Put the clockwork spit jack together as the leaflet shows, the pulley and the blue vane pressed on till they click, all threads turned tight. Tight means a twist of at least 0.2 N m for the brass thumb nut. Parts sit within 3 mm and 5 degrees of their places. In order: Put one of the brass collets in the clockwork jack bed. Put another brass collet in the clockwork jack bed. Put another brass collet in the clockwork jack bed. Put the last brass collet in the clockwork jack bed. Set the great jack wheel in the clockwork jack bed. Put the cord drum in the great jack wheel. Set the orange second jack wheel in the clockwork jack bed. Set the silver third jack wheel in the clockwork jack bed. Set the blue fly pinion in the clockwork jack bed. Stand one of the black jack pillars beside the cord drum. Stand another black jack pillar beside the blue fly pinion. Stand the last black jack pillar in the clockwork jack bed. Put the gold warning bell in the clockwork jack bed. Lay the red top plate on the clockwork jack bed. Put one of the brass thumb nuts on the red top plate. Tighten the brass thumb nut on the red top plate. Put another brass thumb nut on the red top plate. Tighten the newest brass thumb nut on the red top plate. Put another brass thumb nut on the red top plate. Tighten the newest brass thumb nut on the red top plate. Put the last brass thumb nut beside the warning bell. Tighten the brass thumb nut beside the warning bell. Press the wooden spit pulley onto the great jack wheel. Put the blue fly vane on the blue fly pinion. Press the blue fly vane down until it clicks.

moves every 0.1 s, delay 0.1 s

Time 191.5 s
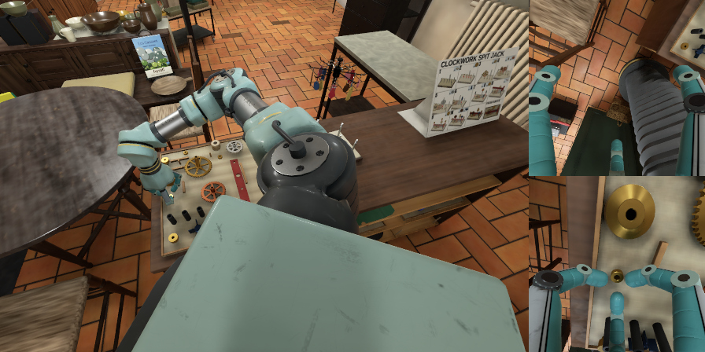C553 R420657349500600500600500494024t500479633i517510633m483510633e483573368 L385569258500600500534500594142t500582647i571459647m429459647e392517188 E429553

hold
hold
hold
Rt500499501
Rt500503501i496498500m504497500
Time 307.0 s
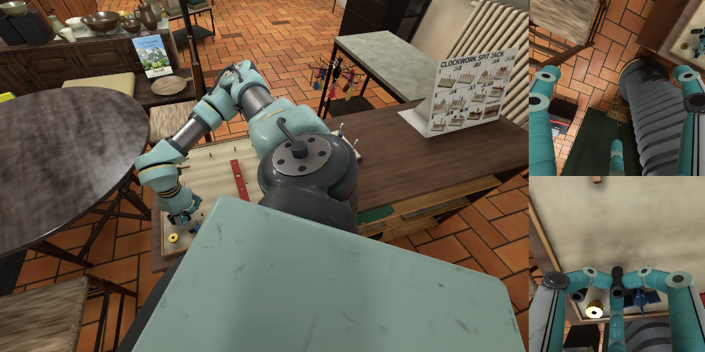C553 R438654328500600500593500463013t500486633i513508633m488507634e489570371 L385569258500600500534500594142t500582647i571459647m429459647e392517188 E429553

Rt500505495i491495493m509495493
hold
R500496499
R500484499
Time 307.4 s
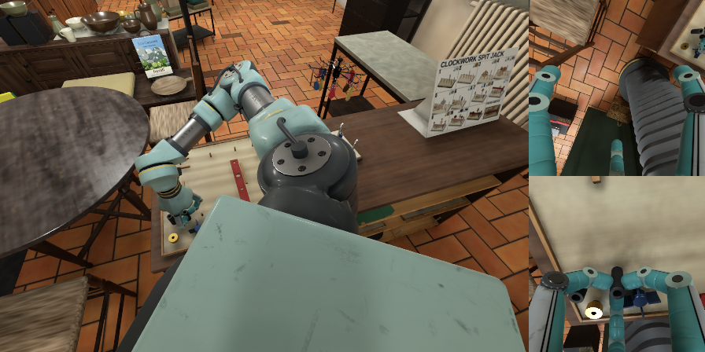C553 R439654328500600500593500463011t500486632i513507632m489506632e489570371 L385569258500600500534500594142t500582647i571459647m429459647e392517188 E429553

R501469499
R502458500500499500500
R506454502500498500500
R515458506
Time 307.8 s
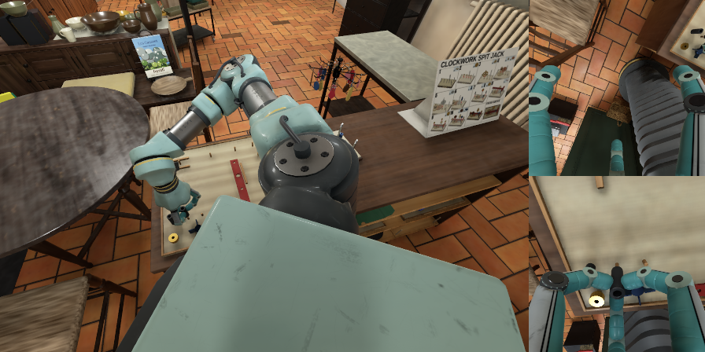C553 R439647328499600500593500463011t500486632i513507632m489506632e490566372 L385569258500600500534500594142t500582647i571459647m429459647e392517188 E429553

R525466511500498500500
R537478517500498499500
R544487521
R552492525500498499500
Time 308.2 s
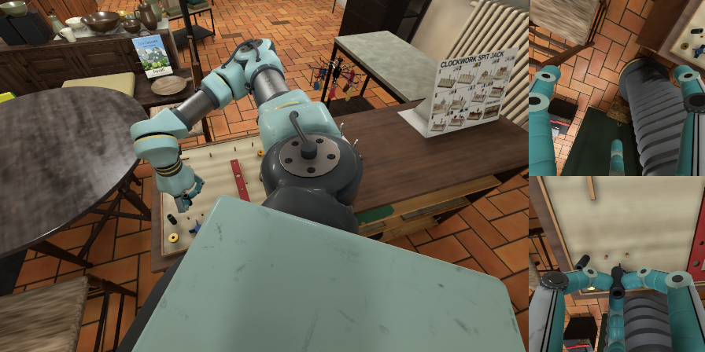C553 R446634332499600500594501466011t500486632i513507632m489506632e500559375 L385569258500600500534500594142t500582647i571459647m429459647e392517188 E429553

R557494527500497500500
R560494529
R560494529501497500500
R560494530
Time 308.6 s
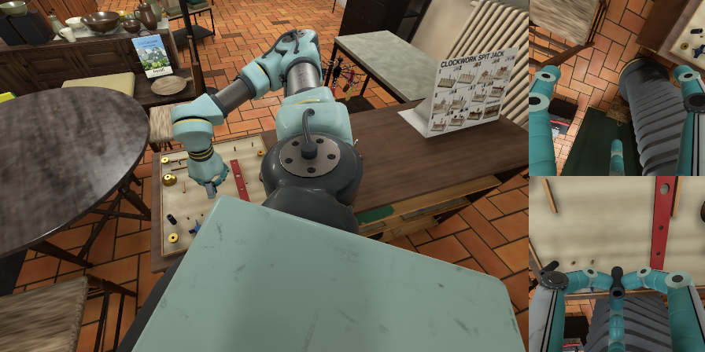C553 R465632341499600499595500468011t500486632i513507632m489506632e524555375 L385569258500600500534500594142t500582647i571459647m429459647e392517187 E429553

R559495530500497499500
R559495530500497499500e571489473 Le500500502
R559494530
R560494530500498500500
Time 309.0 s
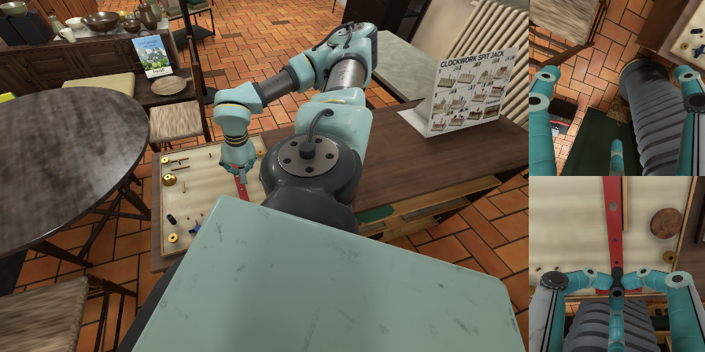C553 R485631352500600500596500472011t500486632i513507632m489506632e550550368 L385569258500600500534500594142t500582647i571459647m429459647e391517188 E429553

R560495530501498500500
R560495530501497500500
R560494530501497500500e542485463
R560494529500497499500e538488464
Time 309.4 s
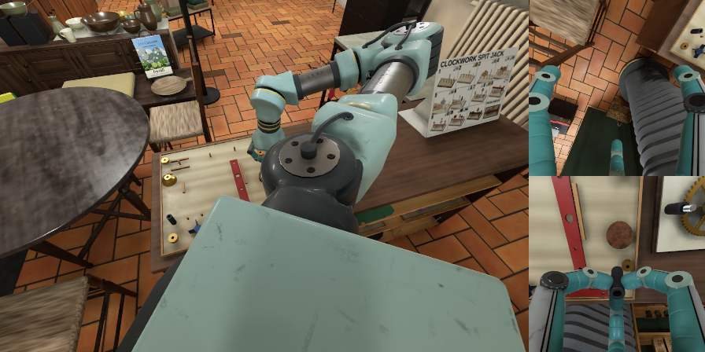C553 R506630363500600500597500474011t500486632i513507632m489506632e571545355 L385569258500600500534500594142t500582647i571459647m429459647e391517188 E429553

R560494529500497499500t500505497i492495494e531488467
R561494528
R561494528501497500500
R561494528
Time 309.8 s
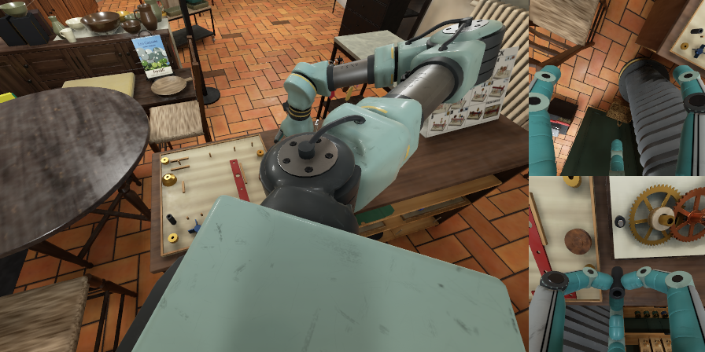C553 R526628373500600500597500477011t500486632i513507632m489506632e583541342 L384569258500600500534500594142t500582647i571459647m429459647e391517188 E429553

R561494527501497500500e514492479
R562494526e511495483
R562494525500497500500e509498486
R563495524500497500500e506498490
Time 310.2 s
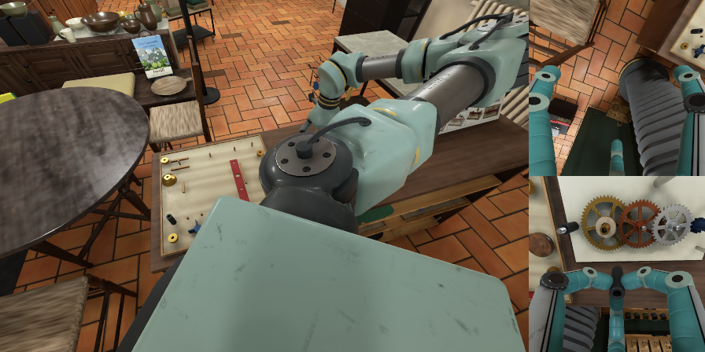C553 R547627383500600500598500480011t500486632i513507632m489506632e589537334 L384569258500600500534500594142t500582647i571459647m429459647e391517188 E429553

R563495523500497500500e504499493
R562494522501497499500e502501497
R560494521e500505502
R551497517501498499500
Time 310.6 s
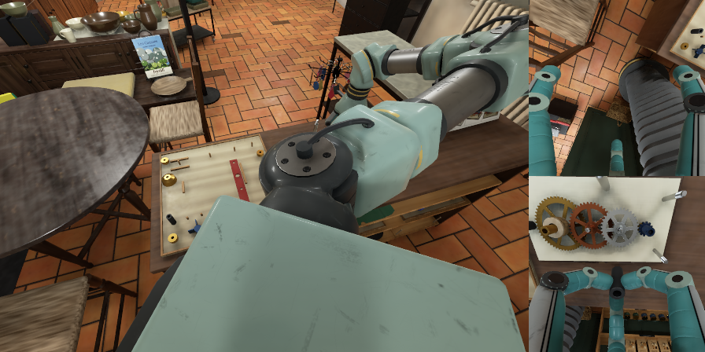C553 R569625391500600500599500483011t500486632i513507632m489506632e590537331 L384569258500600500534500594142t500582647i571459647m429459647e391517188 E429553

R541501514500498500500
R528509509500498500500
R518516505
R509514502
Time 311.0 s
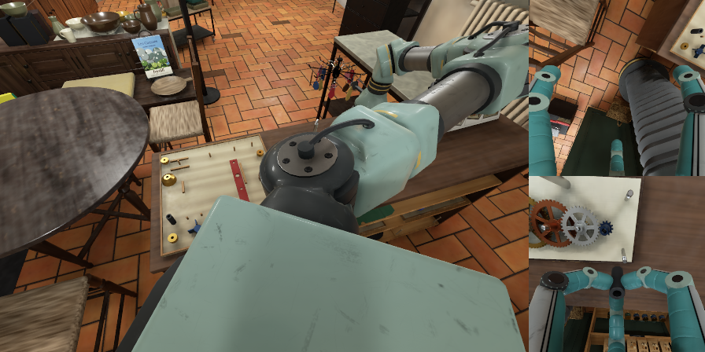C553 R585626397500600500599500486011t500486632i513507632m489506632e590540332 L384569258500600500534500594142t500582647i571459647m429459647e391517188 E429553

R504507500
hold
hold
hold
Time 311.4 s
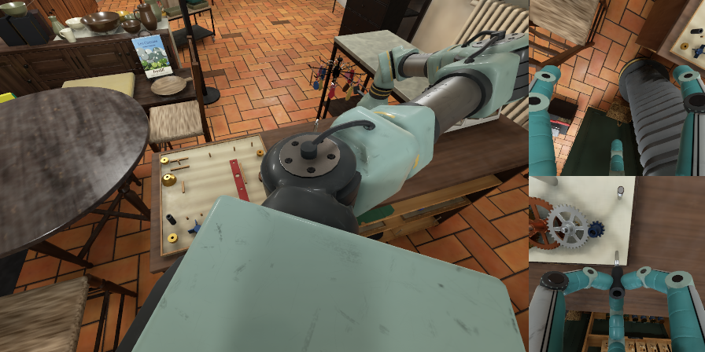C553 R587630398500600500599500486011t500486632i513507632m489506632e590542333 L384569258500600500534500594142t500582647i571459647m429459647e391517188 E429553

R500504499
R500510499
R500514499
R501515499
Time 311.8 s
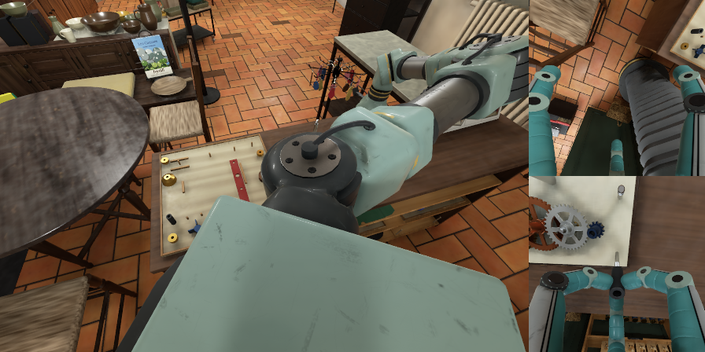C553 R587632398500600500599500486011t500486632i513507632m489506632e590543333 L384569258500600500534500594142t500582647i571459647m429459647e391517188 E429553

R501519499
R501525498
R500530498e497525505 Le500500501
R500531499
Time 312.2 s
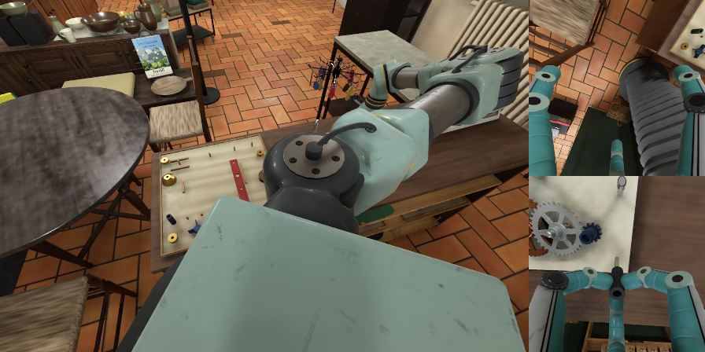C553 R587640398500600500599500486011t500486632i513507632m489506632e589548335 L384569258500600500534500594142t500582647i571459647m429459647e391517188 E429553

R500527499
R500520499
R501511499
hold
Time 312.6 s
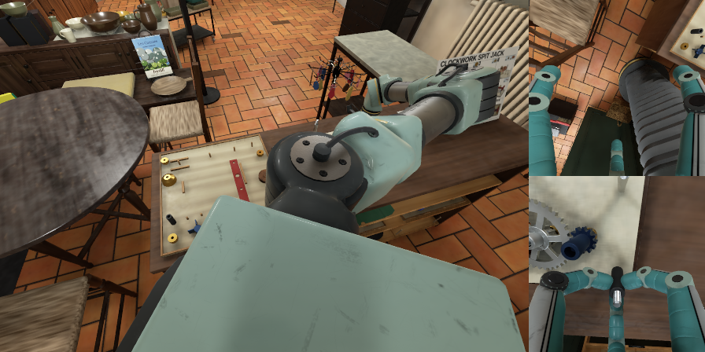C553 R587650398500600500599500486011t500486632i513507632m489506632e588556336 L384569258500600500534500594142t500582647i571459647m429459647e391517187 E429553

hold
R500499499
Ri492494494m508497494
Rt500504498i494495496m506497496
Rt500501500i498498499m502499499
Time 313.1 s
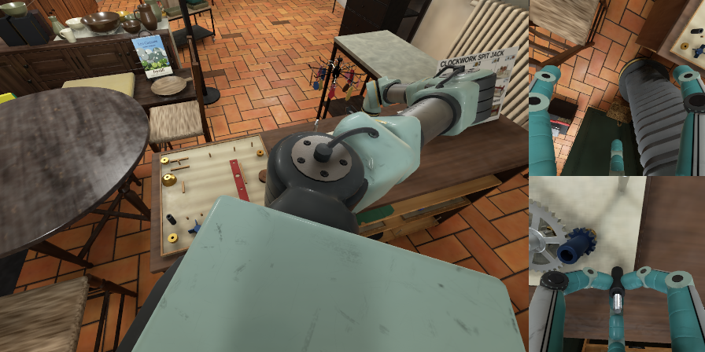C553 R587651398500600500599500486011t500486632i513507632m489506632e588557336 L384569258500600500534500594142t500582647i571459647m429459647e391517188 E429553

Rt500499500i500501500m499500500
Rt500498500i502502500m498501500
Rt500497500i503502500m497502500
Rt500496500i503502500m496502500
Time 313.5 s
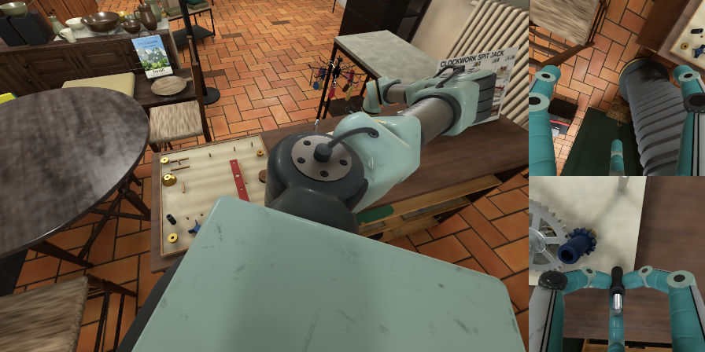C553 R587650398500600500599500486015t500484632i514508632m487506632e588557336 L384569258500600500534500594142t500582647i571459647m429459647e391517188 E429553

Rt500495500i504503500m494504500
Ri503502500
hold
hold
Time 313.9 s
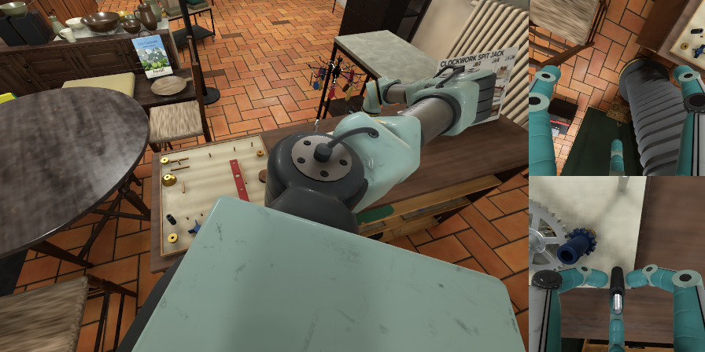C553 R587651398500600500599500486026t500479632i518510632m482510632e588557336 L384569258500600500534500594142t500582647i571459647m429459647e391517188 E429553

R501496498
R501484498
R501470498
R500459498
R497456497e504472494
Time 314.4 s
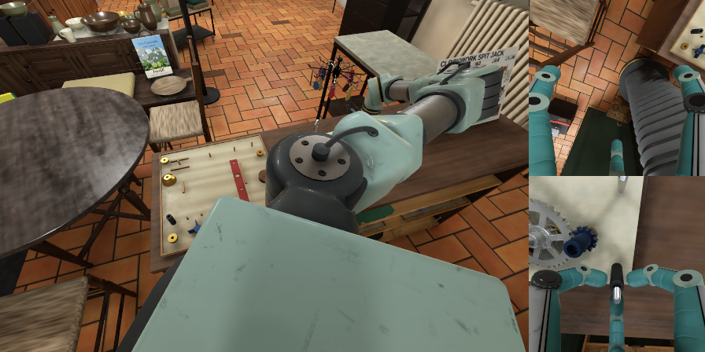C553 R587646398500600500599500486027t500479632i519511632m481511632e588553335 L384569258500600500534500594142t500582647i571459647m429459647e391517187 E429553

R489462494e504476493
R479471490
R469483484
R459493480
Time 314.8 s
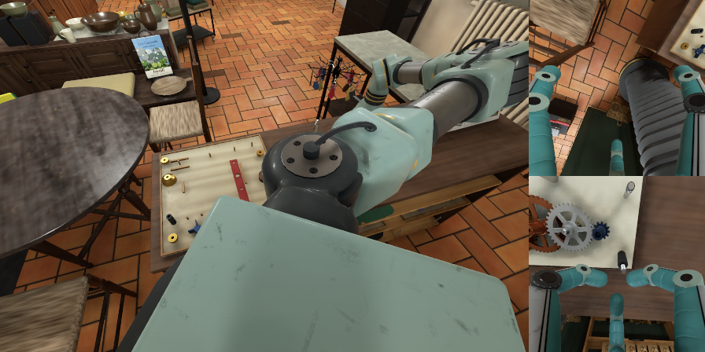C553 R584633396500600500599500486027t500479632i519511632m481511632e590544333 L384569258500600500534500594142t500582647i571459647m429459647e391517188 E429553

R450499475
R444500472e500495499
R441501471e498499503
R440501470e495501508
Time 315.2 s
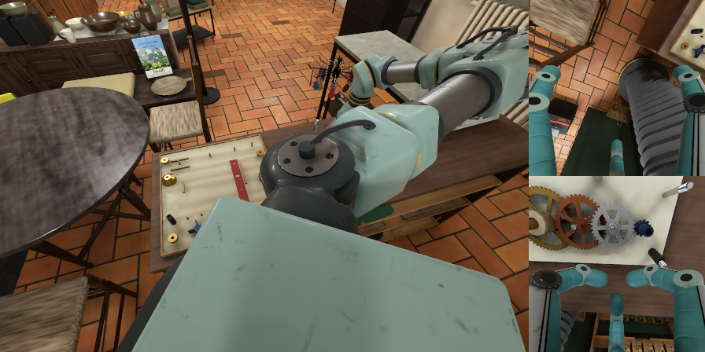C553 R567632389500600500599500486027t500479632i519511632m481511632e591540331 L384569258500600500534500594142t500582647i571459647m429459647e391517188 E429553

R439501470500499501500e491502514
R439501470e489504517
R439501470e486507521
R439501470e484510524
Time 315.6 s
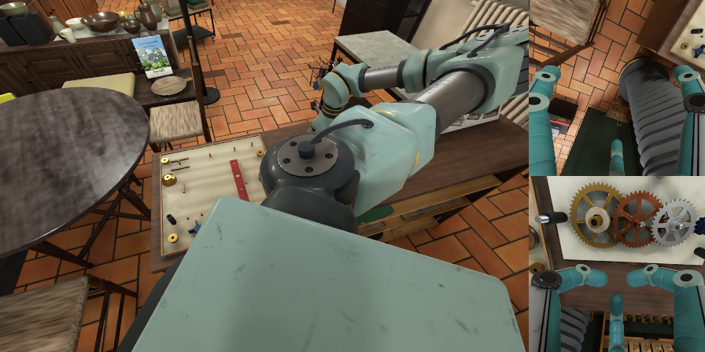C553 R546633379500600500599500487027t500479632i519511632m481511632e589540334 L384569258500600500534500594142t500582647i571459647m429459647e391517188 E429553

R440501471e480511528
R440501471e474512533
R439501470e467515537
R439501470e463515539
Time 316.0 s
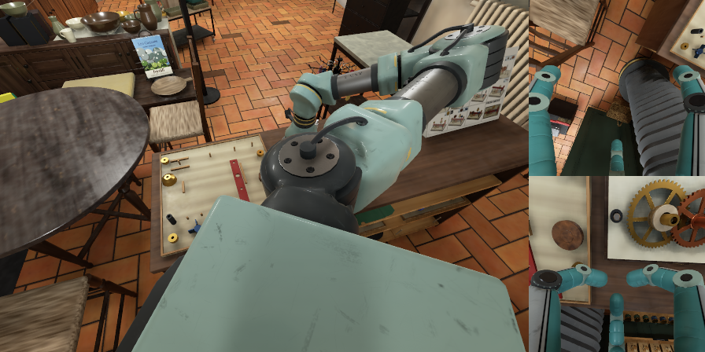C553 R525634370500600500599500487027t500479632i519511632m481511632e582543343 L384569258500600500534500594142t500582647i571459647m429459647e391517188 E429553

R440501470e454515541
R440501470e449514542
R440501470e440514540
R439501470e435513539
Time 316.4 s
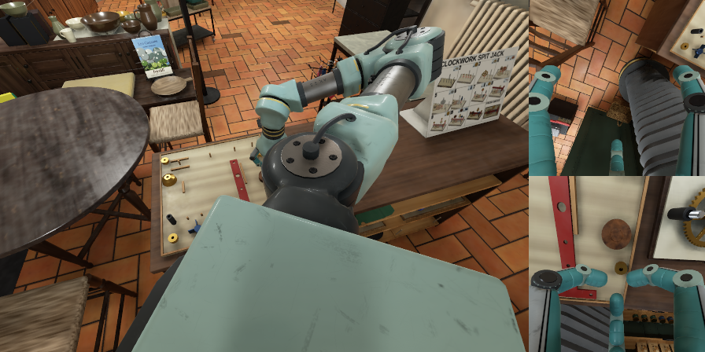C553 R503635360500600500599500487027t500479632i519511632m481511632e568548357 L384569258500600500534500594142t500582647i571459647m429459647e391517188 E429553

R439500470
R440501470
R440501470
R440501470
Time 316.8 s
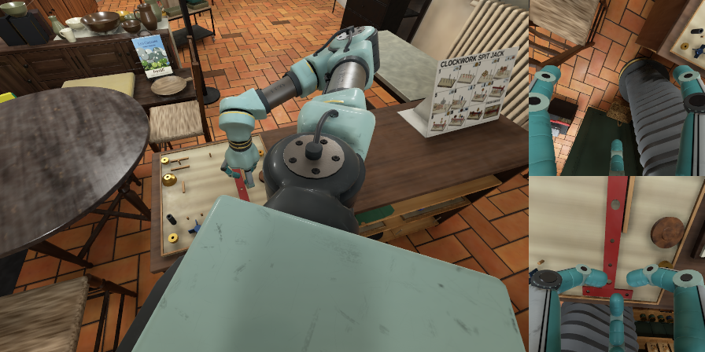C553 R482636350500600500599500487027t500479632i519511632m481511632e545552370 L385569258500600500534500594142t500582647i571459647m429459647e391517188 E429553

R439501470
R439501470
R440501470e420504500
R440500470
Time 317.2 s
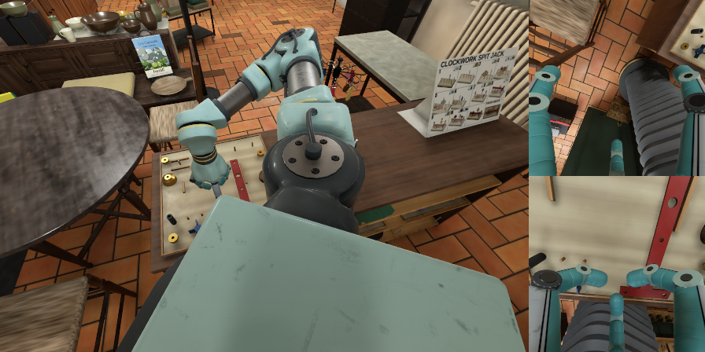C553 R461637340500600500599500487027t500479632i519511632m481511632e517555376 L385569258500600500534500594142t500582647i571459647m429459647e392517188 E429553

R440500470
R443501471
R451503475
R461506480
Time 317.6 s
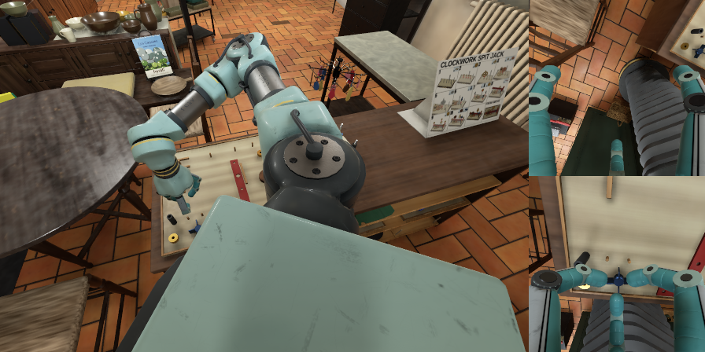C553 R440638331500600500599500487027t500479632i519511632m481511632e491557373 L385569258500600500534500594142t500582647i571459647m429459647e392517188 E429553

R473512486
R484518491
R493515495
hold
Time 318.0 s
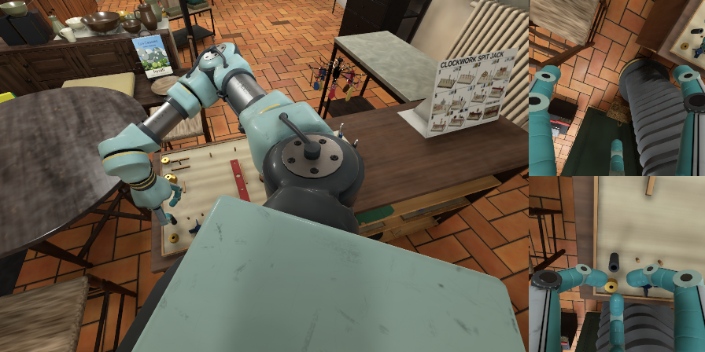C553 R429642325500600500599500487027t500479632i519511632m481511632e479560369 L385569258500600500534500594142t500582647i571459647m429459647e392517188 E429553

hold
hold
R501499499500499500500
hold
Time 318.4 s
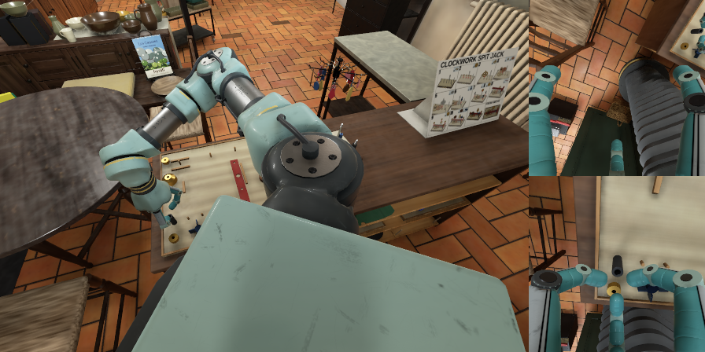C553 R428644325500600500599500487027t500479632i519511632m481511632e478562368 L385569258500600500534500594142t500582647i571459647m429459647e392517188 E429553

hold
R501510499
R501520500
R501527500
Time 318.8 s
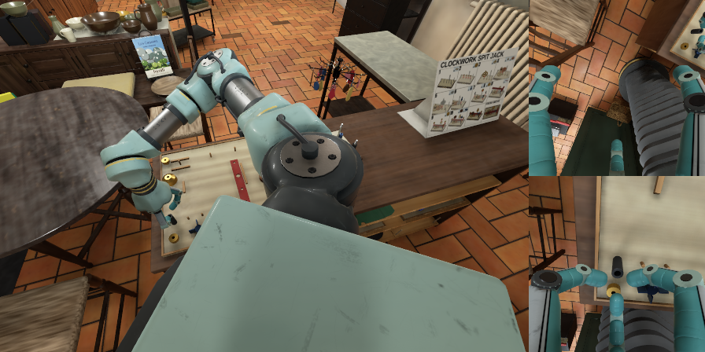C553 R428646325500600500599500488027t500479632i519511632m481511632e478562368 L385569258500600500534500594142t500582647i571459647m429459647e392517188 E429553

R501526500
R501517499
hold
hold
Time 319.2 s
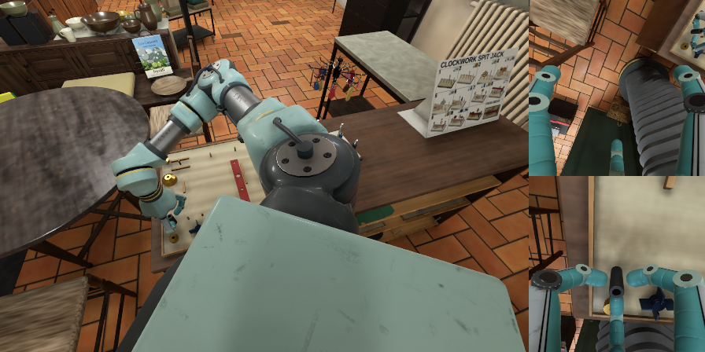C553 R428654325500600500599500488027t500479632i519511632m481511632e478568367 L385569258500600500534500594142t500582647i571459647m429459647e392517188 E429553

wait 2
R500499499
Rt500506500i496498500m504498500
hold
Rm504498500
Rt500503500i496498500m504498500
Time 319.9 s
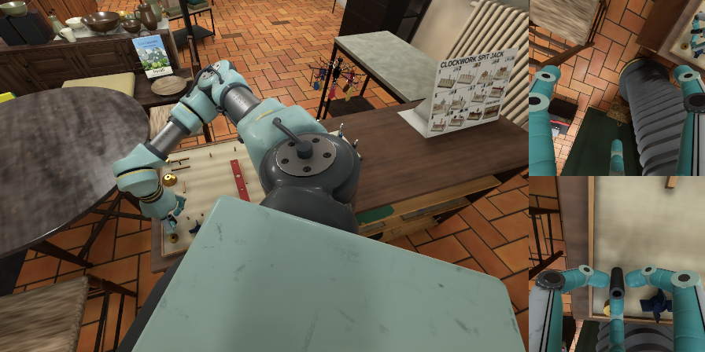C553 R428655325500600500599500488020t500483632i516509632m483509632e478568367 L385569258500600500534500594142t500582647i571459647m429459647e392517188 E429553

Rt500503500i496498500m504498500
Rt500503500i496498500m504498500
Rt500499500i500499500m501500500
Rt500501498i497498497m503498497
